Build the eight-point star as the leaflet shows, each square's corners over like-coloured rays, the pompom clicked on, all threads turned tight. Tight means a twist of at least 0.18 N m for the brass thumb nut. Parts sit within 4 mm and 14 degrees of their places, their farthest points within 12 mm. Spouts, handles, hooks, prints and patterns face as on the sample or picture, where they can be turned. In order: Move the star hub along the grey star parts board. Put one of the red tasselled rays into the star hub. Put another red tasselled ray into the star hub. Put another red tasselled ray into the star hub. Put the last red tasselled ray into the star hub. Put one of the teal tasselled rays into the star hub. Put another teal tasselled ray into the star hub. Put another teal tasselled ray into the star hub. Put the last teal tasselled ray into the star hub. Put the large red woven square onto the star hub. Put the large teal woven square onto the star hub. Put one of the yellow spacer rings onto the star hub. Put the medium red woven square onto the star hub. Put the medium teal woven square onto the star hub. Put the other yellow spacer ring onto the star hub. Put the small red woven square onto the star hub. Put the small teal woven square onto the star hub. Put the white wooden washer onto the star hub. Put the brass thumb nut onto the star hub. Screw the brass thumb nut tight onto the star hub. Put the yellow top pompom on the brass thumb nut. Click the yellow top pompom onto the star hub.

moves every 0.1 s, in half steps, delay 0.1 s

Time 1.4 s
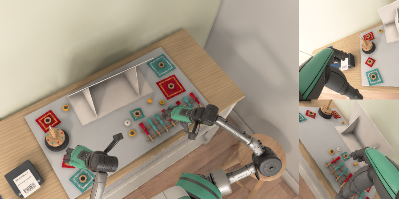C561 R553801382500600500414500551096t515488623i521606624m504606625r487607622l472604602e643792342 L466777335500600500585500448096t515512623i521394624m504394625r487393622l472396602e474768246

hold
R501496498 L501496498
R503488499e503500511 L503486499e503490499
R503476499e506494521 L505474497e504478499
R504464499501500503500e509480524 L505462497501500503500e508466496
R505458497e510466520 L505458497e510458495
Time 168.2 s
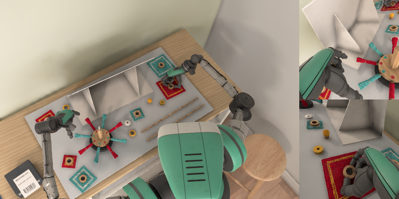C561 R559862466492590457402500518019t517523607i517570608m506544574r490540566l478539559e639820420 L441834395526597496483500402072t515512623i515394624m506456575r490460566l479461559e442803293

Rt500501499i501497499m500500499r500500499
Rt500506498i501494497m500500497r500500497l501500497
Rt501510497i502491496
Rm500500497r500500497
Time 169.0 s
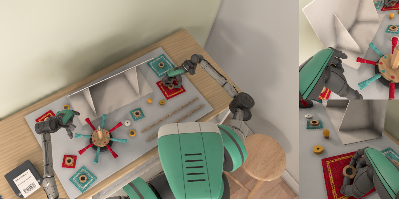C561 R559862466492590457402500518017t518523607i518568608m506544569r490540561l479540555e639820420 L441834394526597496483500402072t515512623i515394624m506456575r490460566l479461559e442803293

Rm500500497r500501497l500500498
hold
Rm500500497r500501498l500501498
hold
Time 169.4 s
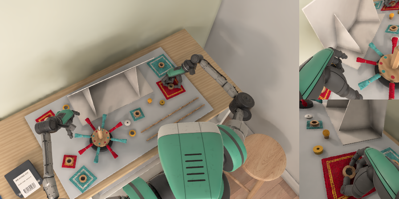C561 R559862466492590457402500518017t518523607i518568608m506544566r490541558l479540553e639820420 L441834394526597496483500402072t515512623i515394624m506456575r490460566l479461559e442803293

hold
Rt499510496m500501499r500501499l500501499
hold
hold
Rr499501499
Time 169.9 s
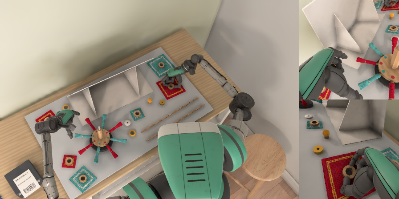C561 R559862466492590457402500518018t517524607i518568608m506545563r490542557l478542551e639820420 L441834394526597496483500402072t515512623i515394624m506456575r490460566l479461559e442803293

hold
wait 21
R500486500
R499468497
R490442491500502500500
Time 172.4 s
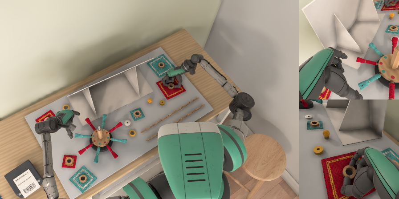C561 R559860466492590457402500518018t517524607i518568608m506545563r489543556l478542551e639820420 L441834395526597496483500402072t515512623i515394624m506456575r490460566l479461559e442803293

R479426481500506500500
R458422462500512500500
R436426442500518500500
R424430428500520500500
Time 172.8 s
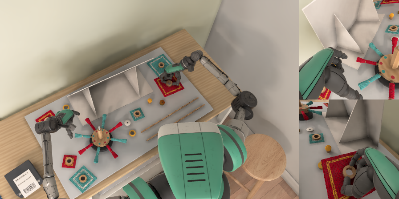C561 R553846461490590458403500523018t517524607i518568608m506545563r489543556l478542551e641816421 L441834394526597496483500402072t515512623i515394624m506456575r490460566l479461559e442803293

R418430426500522500500e500482506
R417430424499522502500 Le499496502
R417434424499524502500
R416436421499524502500
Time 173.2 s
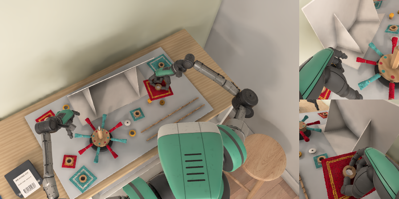C561 R538834447485590459407501536018t517524607i518568608m506545563r489543556l478542551e640813422 L441834394526597496483500402072t515512623i515394624m506456575r490460566l479461559e442803293

R414444419500524500500
R411448417500522500500
R409454417499522502500
R407458414499524502500
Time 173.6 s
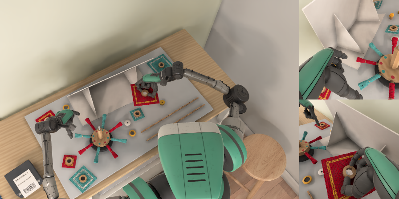C561 R518821429478590463414500552018t517524607i518568608m506545563r489543556l478542551e630812426 L441834395526597496483500402072t515512623i515394624m506456575r490460566l479461559e442803293

R408462412499524502500
R408466412500522500500
R408472412500520500500e382474507
R414476419500516500500
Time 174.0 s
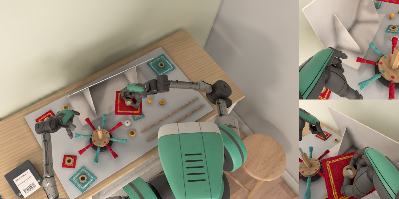C561 R499814412472590467424500564018t517524607i518568608m506545563r489543556l478542551e609811431 L441834394526597496483500402072t515512623i515394624m506456575r490460566l479461559e442803293

R423482425499512502500
R429488432499508502500
R432492435
R432494437
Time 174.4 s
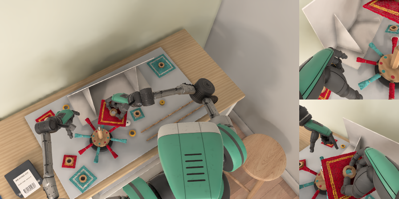C561 R483811397470590469429500570018t517524607i518568608m506545563r489543556l478542551e587806429 L441834394526597496483500402072t515512623i515394624m506456575r490460566l479461559e442803293

R435498440e427480473
R449506450
R465516466
R482524484
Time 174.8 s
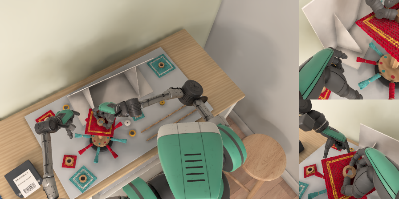C561 R471812386470590469429500570018t517524607i518568608m506545563r489543556l478542551e573803424 L441834394526597496483500402072t515512623i515394624m506456575r490460566l479461559e442803293

R494530494
R499534497
R501534498
R500530500502502501500
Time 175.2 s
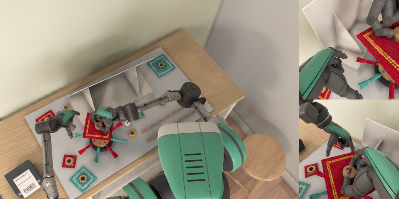C561 R469818384469590468429500570018t517524607i518568608m506545563r489543556l478542551e571805423 L441834395526597496483500402072t515512623i515394624m506456575r490460566l479461559e442803293

R502526501
R502516501500500500500
hold
hold
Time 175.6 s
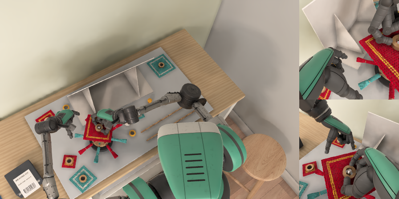C561 R470823384469590469429500570018t517524607i518568608m506545563r489543556l478542551e572808423 L441834394526597496483500402072t515512623i515394624m506456575r490460566l479461559e442803293

hold
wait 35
Rt501510496i501488494
hold
hold
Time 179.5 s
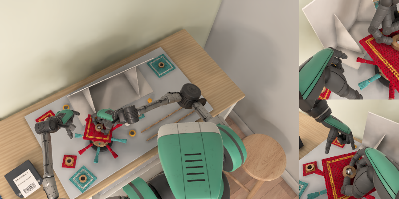C561 R470823384469590469429500570018t517524607i517568608m506545563r489543556l478542551e572808423 L441834394526597496483500402072t515512623i515394624m506456575r490460566l479461559e442803293

hold
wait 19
Rt499510496
hold
hold
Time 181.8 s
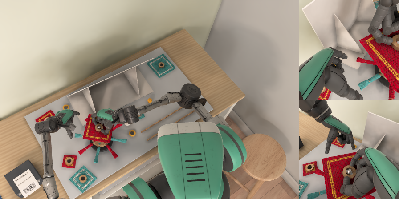C561 R470823384469590469429500570018t518524607i517568608m506545563r489543556l478542551e572808423 L441834394526597496483500402072t515512623i515394624m506456575r490460566l479461559e442803293

hold
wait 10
R501504498500498500500
R501510498500496500500
R501516498
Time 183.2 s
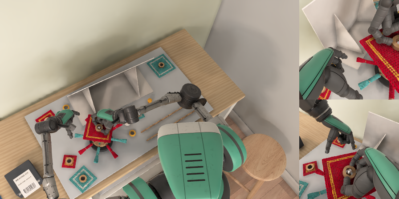C561 R470823384469590469428500570018t517524607i517568608m506545563r489543556l478542551e572809423 L441834394526597496483500402072t515512623i515394624m506456575r490460566l479461559e442803293

R502518501
R502524501
R500532500
R500548500e507518498
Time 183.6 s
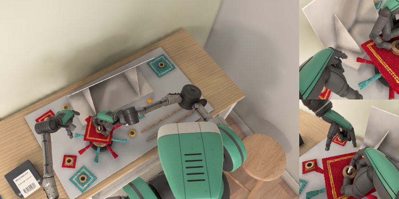C561 R470827384470590468428500569018t517524607i517568608m506545563r489543556l478542551e573811423 L441834394526597496483500402072t515512623i515394624m506456575r490460566l479461559e442803293

R500560500e513522500
R502568501
R502568501
R502558501
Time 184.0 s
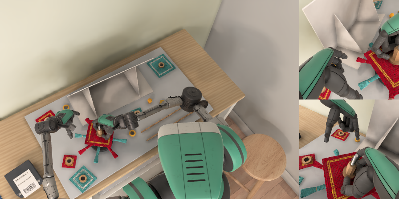C561 R470840384470590468428500569018t517524607i517568608m506545563r489543556l478542551e575816423 L441834394526597496483500402072t515512623i515394624m506456575r490460566l479461559e442803293

R500542500
R500526500
R500518500t498510496
hold
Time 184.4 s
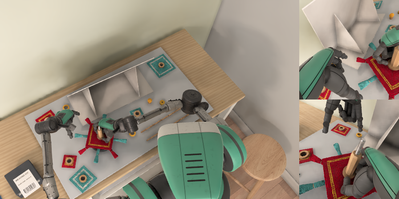C561 R470848384470590468428500569018t517524607i517568608m506545563r489543556l478542551e577820422 L441834394526597496483500402072t515512623i515394624m506456575r490460566l479461559e442803293

hold
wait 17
R502500501t498509496i502489495
R502498501t499504498i501495498
Rt500499500i500500501
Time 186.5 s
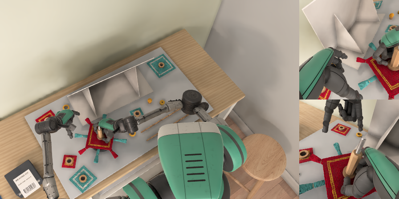C561 R470848384469590468428500569018t517524607i517568608m506545563r489543556l478542551e577821422 L441834394526597496483500402072t515512623i515394624m506456575r490460566l479461559e442803293

R501496503i500501500
R505484506t500498500i500502500
R511468512t500497500i500502499
R523444522t499496500i499505500m500500501r500500501l500500501e517470518
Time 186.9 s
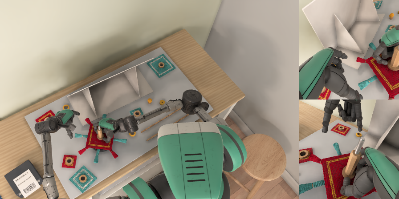C561 R470847385470590468428500569020t517522607i517569608m506545563r489543556l478542551e577820422 L441834394526597496483500402072t515512623i515394624m506456575r490460566l479461559e442803293

R535432534t499496500i499506500m500499505r500500503l500498504e532462525
R557446551500502500500m500498507r500499503l500499503
R576472566i500502499m500499507r500498506l501499504
R592494579501504498500m500500506r500499504l501500502
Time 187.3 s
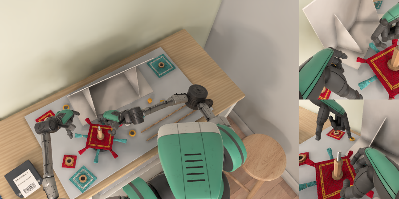C561 R477836391469590469428500570027t516518607i516575608m506543567r490542558l478541554e584815427 L441834394526597496483501402072t515512623i515394624m506456575r490460566l479461559e442803293

R601504586501504498500r500500504l501498504e624496518
R604510589500506500500m500500503r500500502e634492508
R606510590500506500500r500500502l501499503
R603510591r500500502
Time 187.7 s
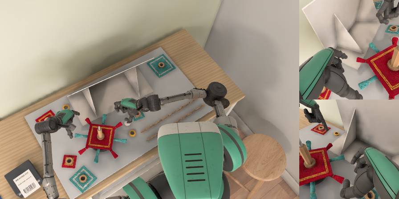C561 R497836408468590470431499572027t516517607i516576607m506543573r490541564l478539558e609814430 L441834395526597496483500402072t515512623i515394624m506456575r490460566l479461559e442803293

R600508596499504497500
R594510601499506497500r500499501
R590510606500506500500
R583510610500506500500
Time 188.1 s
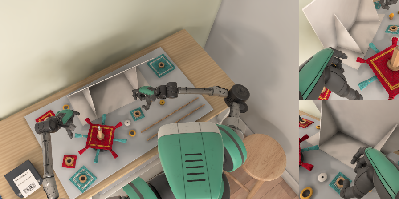C561 R517838428468590471433500575027t516517607i516576607m506543574r490541566l479539559e633811426 L441834394526597496483500402072t515512623i515394624m506456575r490460566l479461559e442803293

R577510614500506500500e556474474
R570510618501506498500e537476482
R564510623501506498500e518488491
R555510624
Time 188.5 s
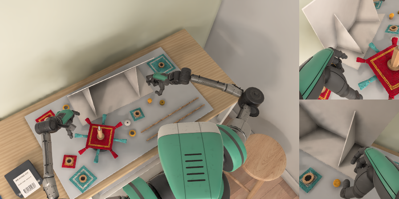C561 R533840451466590472437500577027t516517607i516576607m506543574r490540566l479539559e646806420 L441834394526597496483500402072t515512623i515394624m506456575r490460566l479461559e442803293

R551510625500506500500
R546510628
R544510627501506498500
R541510624501506498500
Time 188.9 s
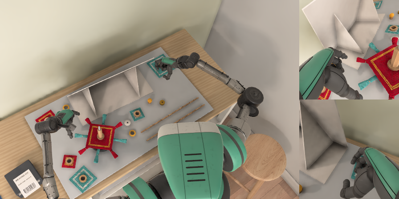C561 R543842477465590473439500580027t516517607i516576607m506543574r490540566l479539559e644807421 L441834394526597496483500402072t515512623i515394624m506456575r490460566l479461559e442803293

R538510619502506501500
R527518594502504501500
R516526564503504499500
R501528532
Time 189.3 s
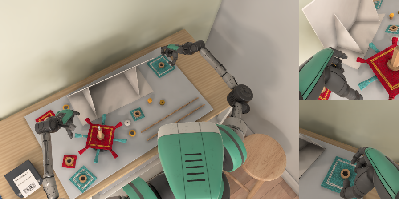C561 R551844501464590474442500581027t516517607i516576607m506543574r490540566l479539559e633810426 L441834395525597496483500402072t515512623i515394624m506456575r490460566l479461559e442803293

R494526511
R494518500
hold
R499500497
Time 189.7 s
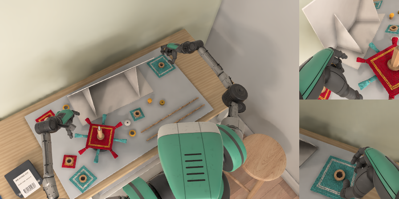C561 R551849505464590476443500582027t516517607i516576607m506543574r490540566l479539559e629812427 L441834394526597496483500402072t515512623i515394624m506456575r490460566l479461559e442803293

hold
hold
hold
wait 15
R495510496
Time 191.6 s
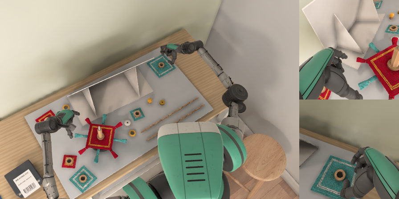C561 R551850505465590476443500582027t516517607i516576607m506543574r490540566l479539559e629812427 L441834394526597496483500402072t515512623i515394624m506456575r490460566l479461559e442803293

R488522492
R479538485497500501500
R476544484e496510499
R479540487
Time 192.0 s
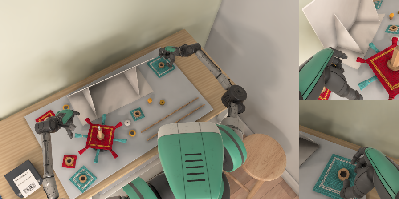C561 R548855503464590475443500582027t516517607i516576607m506543574r490540566l479539559e628814427 L441834394526597496483500402072t515512623i515394624m506456575r490460566l479461559e442803293

R490530493t500503499i500498500
R497524497t501506499i501495500
R501520498t501505500
R500510500i501495500
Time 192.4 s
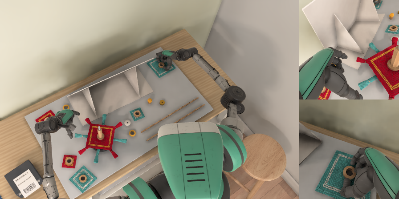C561 R545861502464590475443500582021t516521606i517572607m506543574r490540566l479539559e628816427 L441834394526597496483500402072t515512623i515394624m506456575r490460566l479461559e442803293

Ri500496500
Rt500501500i500495500
Rt499498500i500499500
Rt500503499i501495498m500500498r500500498l500501499
Rt500508498i501492497m500500497r500500497l500500497
Rt500509497i501491496m500500497l501500497
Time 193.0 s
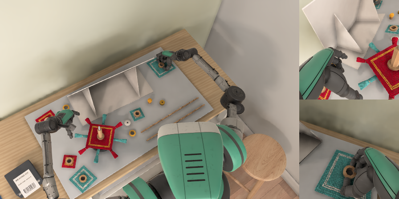C561 R545862502464590475443500582019t517522606i517568607m506543574r490540565l479539559e627816427 L441834394526597496483500402072t515512623i515394624m506456575r490460566l479461559e442803293

Rt500511497i502489496m500500497r500500497l501501497
Ri502488496m500500497r500500497l501501498
Rm500500497l500500498
Rm500500497r500501497l500500498
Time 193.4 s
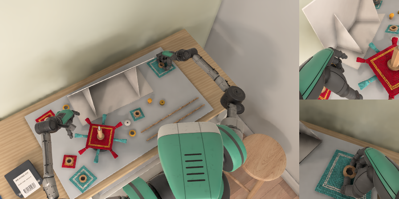C561 R545862502464590475443500582017t517524606i517568607m506543570r490540561l479540555e627816427 L441834394526597496483500402072t515512623i515394624m506456575r490460566l479461559e442803293

hold
Rm500500497r500501497l500501498
hold
Rm500500497r500501498l500501498
hold
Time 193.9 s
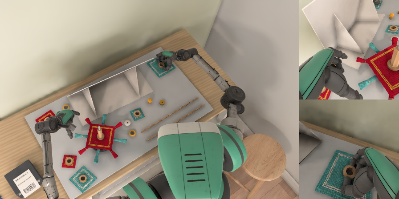C561 R545862502464590475443500582017t517524607i517568608m506543565r490541557l478541552e627816427 L441834394526597496483500402072t515512623i515394624m506456575r490460566l479461559e442803293

Rm500501498r500501499l500501499
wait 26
R500486500
R501470498
R500446487t500508497i502489496m500501500r500501499
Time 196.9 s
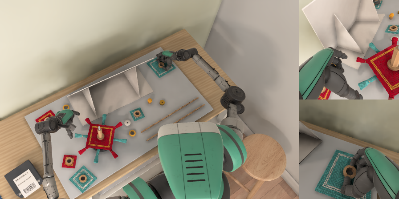C561 R545862501464590475443501582017t517524607i517568608m506544563r490542556l478542551e627816427 L441834394526597496483500402072t515512623i515394624m506456575r490460566l479461559e442803293

R499434470t500505498i501493497
R496436438t500504498
R497450409t500505498
R495458387t500506498i501492497
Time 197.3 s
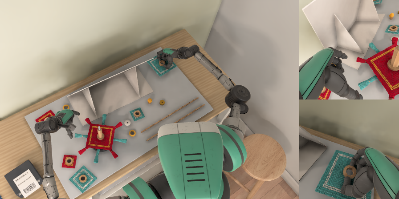C561 R545851497464590475443500582018t517524607i517568608m506545563r490543556l478542551e634812425 L441834395526597496483500402072t515512623i515394624m506456575r490460566l479461559e442803293

R494460379t501507497i502490496
R491458376499498502500t501508497
R489458375t500510496i502488495
R480458376t500510496
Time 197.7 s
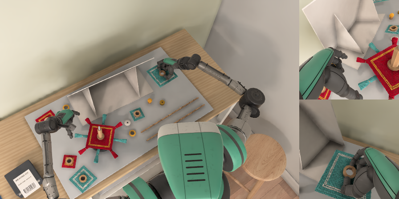C561 R544842471464590475443500582018t517524607i517568608m506545563r490543556l478542551e648806419 L441834394526597496483500402072t515512623i515394624m506456575r490460566l479461559e442803293

R469456379498498499500
R452454384e491490508
R440454391500496500500e470498522
R427454399e442508538
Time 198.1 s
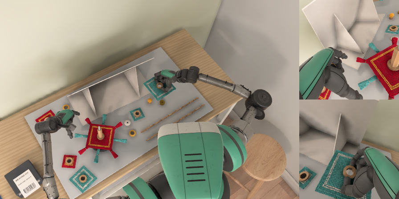C561 R538833447464590475443500582018t517524607i517568608m506545563r490543556l478542551e651803416 L441834394526597496483500402072t515512623i515394624m506456575r490460566l479461559e442803293

R416456409e417516550
R404456419
R394456429 L500498500
R390458436497498501500
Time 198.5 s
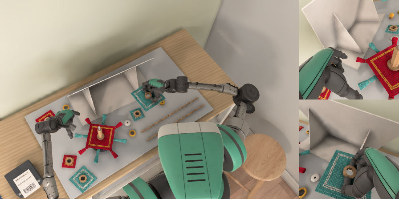C561 R524826429465590475441500581018t517524607i517568608m506545563r490543556l478542551e636805426 L441834394526597496483500402072t515512623i515394624m506456575r490460566l479461559e442803293

R389460438e363490528
R389460440t500509497i502489496e363480516
R391462439502498501500t500508497i502490496e367476502
R401470433t501509497i502489495e381476492
